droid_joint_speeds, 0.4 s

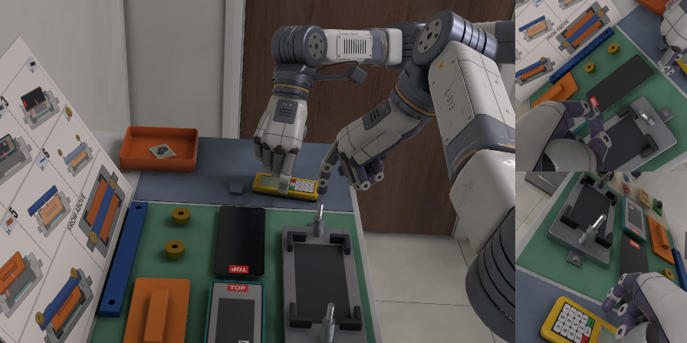R joints 60 43 -56 97 89 -73 -33, 541 -133 874, 0 0 -100, 22 98 0, 38, tips 15 11 112, 18 84 116, 6 44 67, -10 41 58, -21 39 53. L joints 96 32 -79 122 76 -99 88, 442 58 995, -19 0 -98, -98 0 19, 0, tips 33 -78 95, 29 -110 121, 5 -40 64, -10 -38 59, -22 -38 54. Torso joints 617. Camera 606 786 1497, -1 -83 -55, -100 -2 5

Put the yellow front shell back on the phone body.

[0.24, 0.27, 0.16, 0.19, 0.33, -0.27, 0.09, 0.62, 0.001, 0.004, 0.000, -0.002, -0.004, -0.005, 0.000, 0.000, 0.013, 0.000, 0.000, 0.007, -0.001, 0.003, 0.009, 0.00, 0.00, 0.00, 0.00, 0.00, 0.00, 0.00, 1.00, 0.000, 0.000, 0.000, 0.000, 0.000, 0.000, 0.000, 0.000, 0.000, 0.000, 0.000, 0.000, 0.000, 0.000, 0.000, 0.000]
